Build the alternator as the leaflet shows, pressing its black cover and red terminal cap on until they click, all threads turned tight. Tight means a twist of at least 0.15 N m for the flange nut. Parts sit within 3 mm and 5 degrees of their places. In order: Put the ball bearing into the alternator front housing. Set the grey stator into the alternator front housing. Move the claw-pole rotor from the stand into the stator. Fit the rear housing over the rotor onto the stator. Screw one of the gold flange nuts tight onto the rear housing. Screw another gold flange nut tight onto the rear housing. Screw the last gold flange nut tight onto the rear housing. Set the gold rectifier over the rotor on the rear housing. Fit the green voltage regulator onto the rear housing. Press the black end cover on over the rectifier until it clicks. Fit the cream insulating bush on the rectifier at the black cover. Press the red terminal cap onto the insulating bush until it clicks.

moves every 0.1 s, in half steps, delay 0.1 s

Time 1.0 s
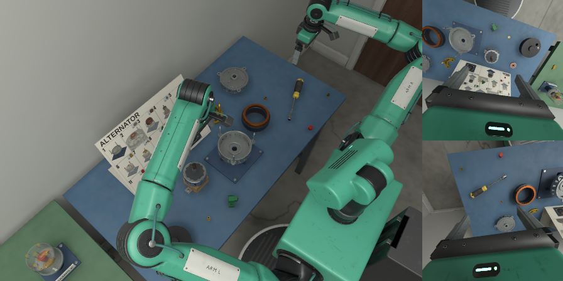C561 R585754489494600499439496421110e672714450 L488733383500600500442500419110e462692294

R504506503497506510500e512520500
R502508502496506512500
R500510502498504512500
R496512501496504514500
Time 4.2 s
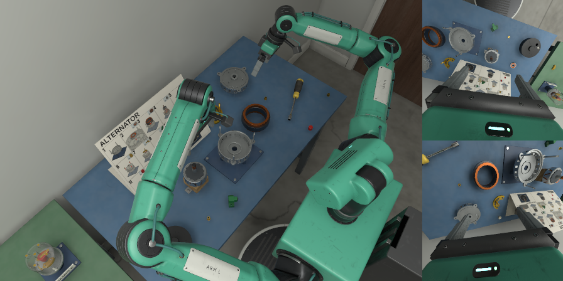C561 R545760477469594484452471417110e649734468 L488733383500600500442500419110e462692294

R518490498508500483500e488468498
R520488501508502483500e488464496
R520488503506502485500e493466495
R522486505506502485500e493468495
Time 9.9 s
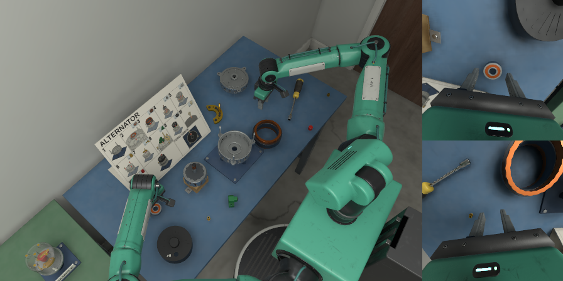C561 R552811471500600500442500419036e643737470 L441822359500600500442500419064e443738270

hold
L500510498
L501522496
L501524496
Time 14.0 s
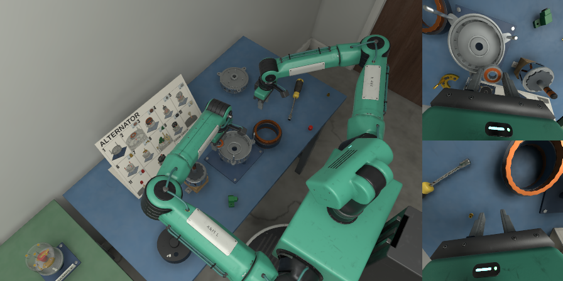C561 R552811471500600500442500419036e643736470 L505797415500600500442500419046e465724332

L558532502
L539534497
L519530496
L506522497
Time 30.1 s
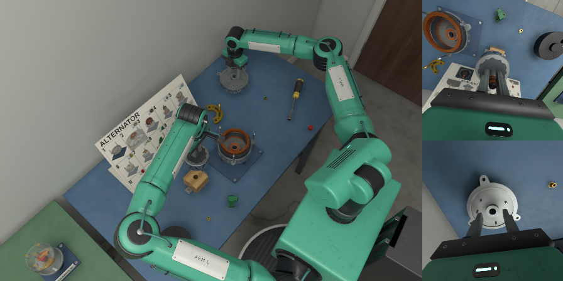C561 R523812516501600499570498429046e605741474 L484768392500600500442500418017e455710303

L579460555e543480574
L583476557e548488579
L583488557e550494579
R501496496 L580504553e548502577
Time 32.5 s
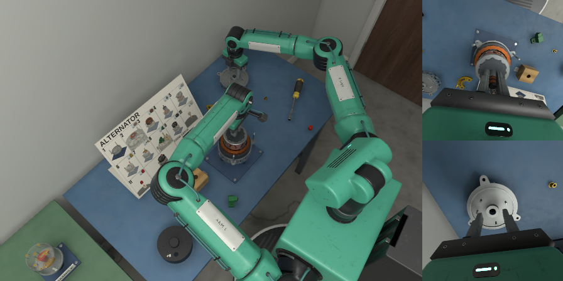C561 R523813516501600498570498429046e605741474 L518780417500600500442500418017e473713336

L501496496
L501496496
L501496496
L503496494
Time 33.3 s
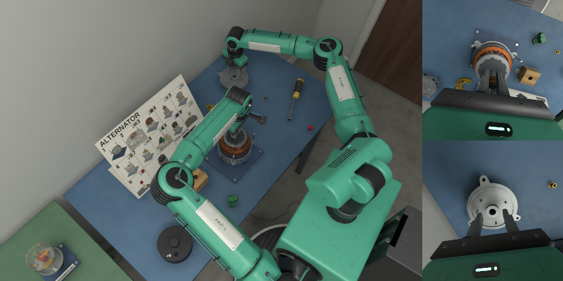C561 R523813516501600498570498429046e605741474 L518784417500600500442500418017e472715337

L501496496
L501496494
L501504494
L501512494e501510506
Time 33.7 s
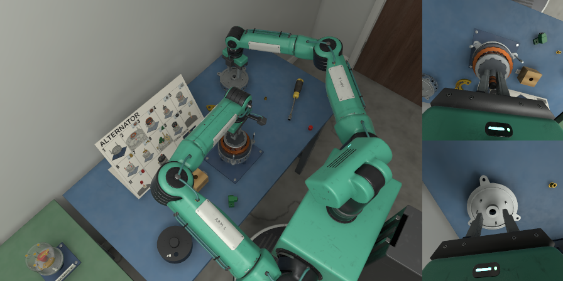C561 R523813516501600498570498429046e605741474 L518786417500600500442500418017e472716337

L501516496e503512508
L501512496e503510508
L501506496e503506506
L501500494e501506504
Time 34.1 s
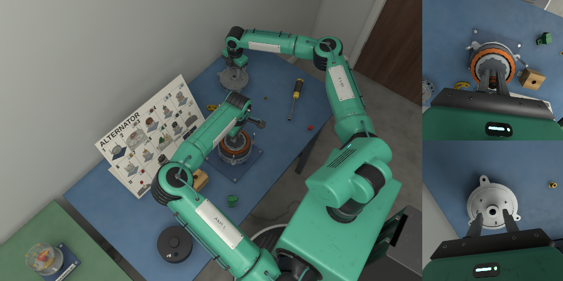C561 R523813516501600498570498429046e605741474 L518792417500600499442500418017e472719338

L501494494e501506504
L501490494e503502504
L501490496e503500504
Le503500504
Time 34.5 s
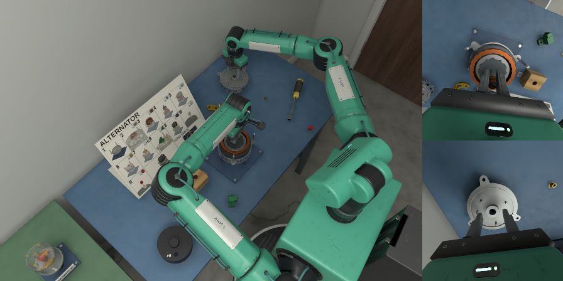C561 R523813516501600498570498429046e605741474 L519793417500600500442500418017e472719338

hold
hold
L501500494500500500524
hold
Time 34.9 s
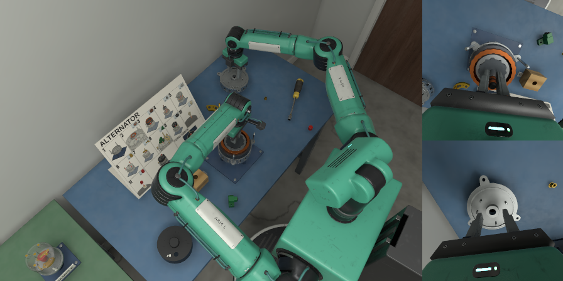C561 R523813516501600498570498429046e605741474 L519793417500600499442500418017e472719338

hold
L500500498
R500500498 L500498498
R500510498502500502500 L500482498
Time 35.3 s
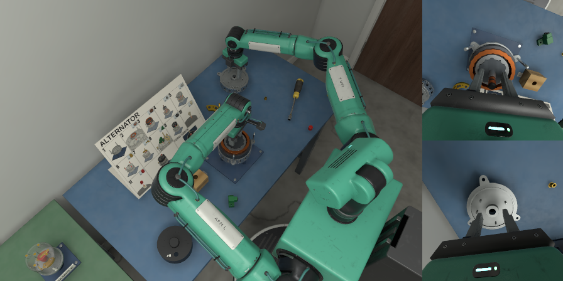C561 R523813516501600499570498429046e605741474 L518793417500600499442500418041e472720338

R501522496 L501462496
R503524496502502502500 L501436496500496500500
R501520496502502502460 L499418492500490500500e510456487
R501510496502500500460 L494412483500478500500
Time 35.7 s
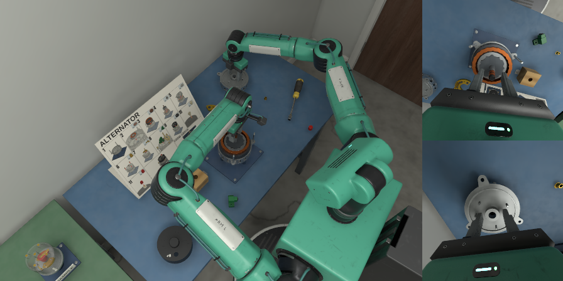C561 R523818516499600499569500428046e605743474 L518784417500600499444500417041e472716337

R501500496502500500460 L490418470500468500486
R501496496500500500490 L484438455500456500500
R500496498500500500490 L478464441500448500500
R500496498500500500490 L470494423500446500500
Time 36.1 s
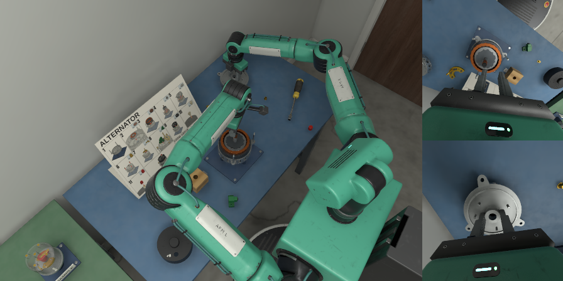C561 R523819516499600500569500428033e605744474 L516769410500600500468500405027e472705330

L465518413500446500500e465480429
L466534409500444500500
L466546409500444500500
L465554411498446500500
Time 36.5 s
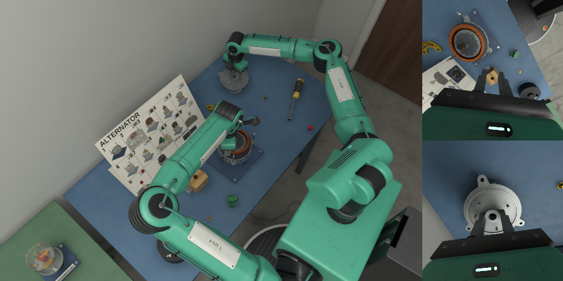C561 R523819516499600500569500428033e605744474 L509774392500600500508500400027e464700314

L467558413498446500500
L469562415500444500500e478502441
L469564417500444502500
L470564419500444502500
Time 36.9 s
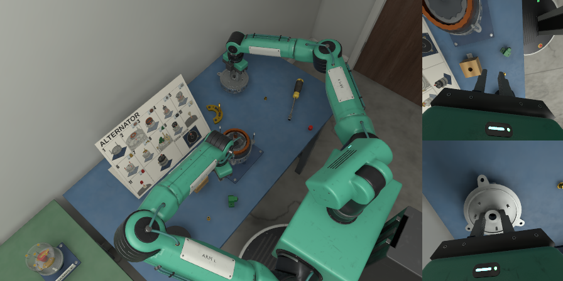C561 R523819516499600500569500428033e605744474 L501787374500600500547500412027e458701299

L470566421500446500500
L472570424500448500500
L473574428498450500500
L480576441498458500500e483528476
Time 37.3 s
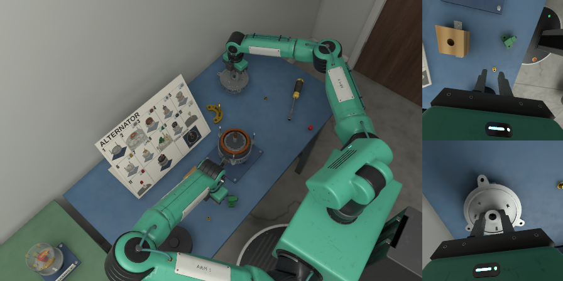C561 R523819516499600500569500428033e605744474 L495802358500600500578500437027e453704287

L486574456500470500500
L492564473500484500500
L496554487500492500500e483544506
L499538496e483548504
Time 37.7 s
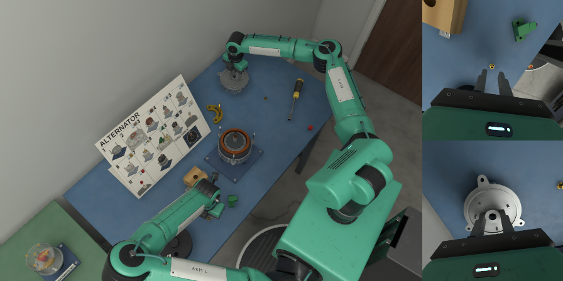C561 R523819516499600500569500428033e605744474 L492817350500600500588500453027e450711284

L500524498e488540502
L500512498e492520499
Le498510502
hold
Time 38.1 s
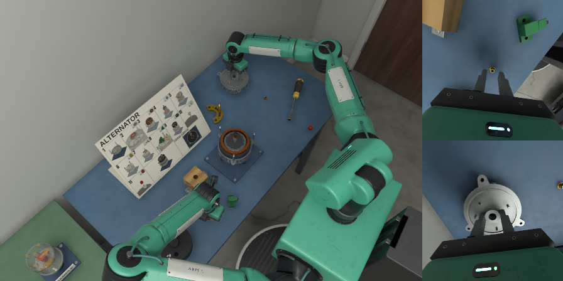C561 R523819516499600500569500428033e605744474 L492822350500600500589500454027e447718284

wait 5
R503494496
hold
R500494498
hold
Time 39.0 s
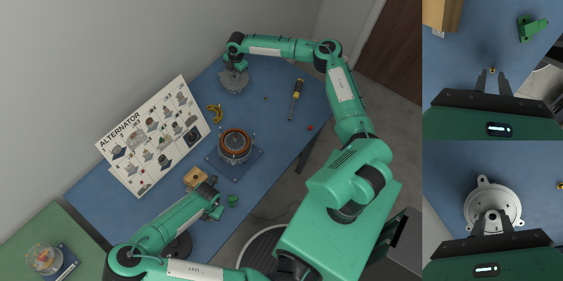C561 R524819516499600500569500428033e605744474 L492822350500600500589500454027e447719284

R501486496
R501470496 L500500498
R501446496e500478498
R501428496e498468498
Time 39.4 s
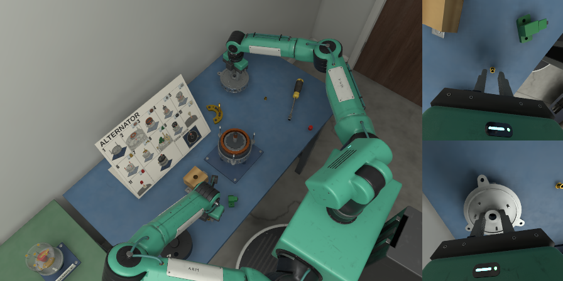C561 R524817516499600500569500428033e606743474 L492822350500600500589500454027e447719284

R500416486502506500500
R498416467502514500500
R497418443500528500500
R498424423500544500500
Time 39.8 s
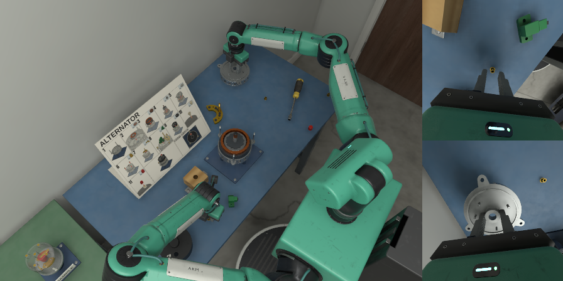C561 R523801513499600501566501425033e608736474 L492823350500600500589500454027e447719284

R498428411500558500500e517466496
R497432405498568500500e515466494
R497436403498574500500e511468493
R497440401500576500500e503470494
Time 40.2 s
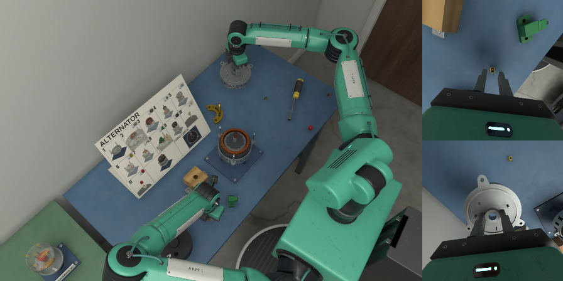C561 R523787495499600501531501405033e614729473 L492822350500600500589500454027e447719284

R495444398500578500500e499470494
R496446397498578500500e493470493 L502498498
R496446395498576500500e491466491
R496446395500576500500e485464490
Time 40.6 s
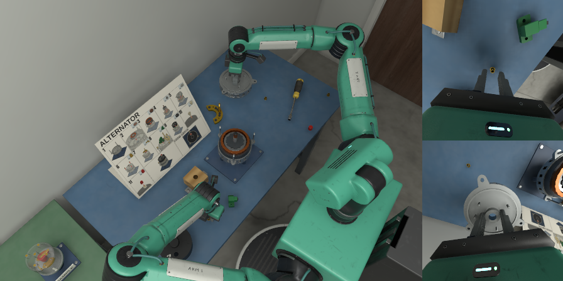C561 R522776475499600501474500403033e615723472 L492822350500600500589500454027e447719285

R496448395500578500500e480460487
R496452393498578500500e476460487
R496456393498578500500e472458484
R494458392500576500500e468456482
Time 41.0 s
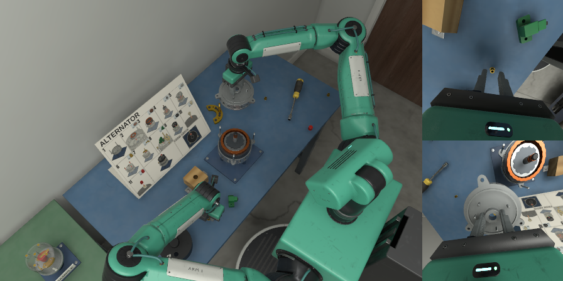C561 R521766453500600501426500433033e612714469 L492822350500600500589500454027e447719285

R494464392500576500500e463452477
R496474393500576502500e463452475
R497490403500570502500e465460477
R499510419498560500500e464472481
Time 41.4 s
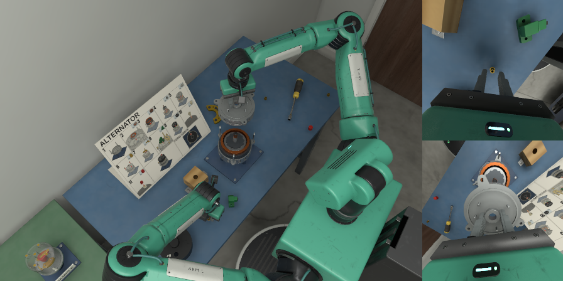C561 R520759431500600501401500483033e606704465 L492822350500600500589500454027e447719285

R498534441498546500500e467488490
R499554464500528500500e472504498
R500560482500514500500e477514503
R503556492e483520506
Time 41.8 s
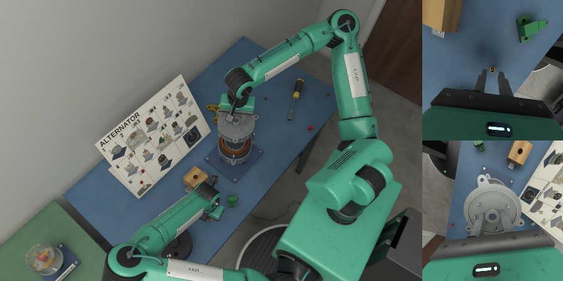C561 R519766418500600501401499517033e600701462 L492822350500600500589500454027e447719285

R503544496e487518506
R502530498
R502514498
R503504496
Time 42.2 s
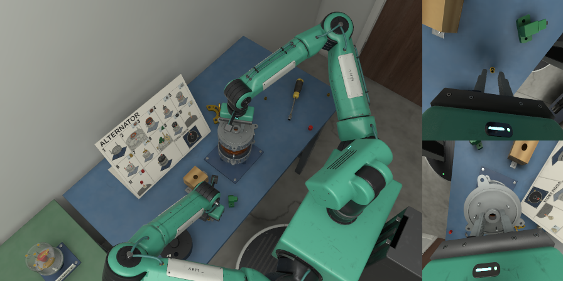C561 R519777417500600500402500519033e598704463 L492822350500600500589500454027e447719285

hold
hold
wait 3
R502496500
hold
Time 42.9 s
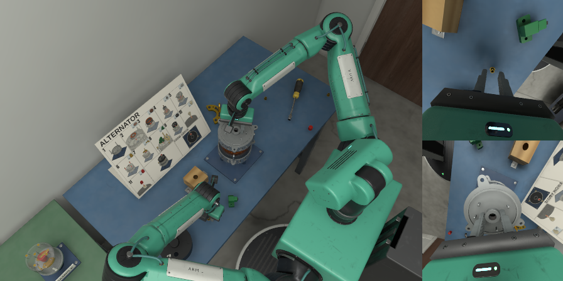C561 R519778417500600500402500519033e597705464 L492822350500600500589500454027e447719285

hold
R500496498
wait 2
R503498496500502500500
R503502496
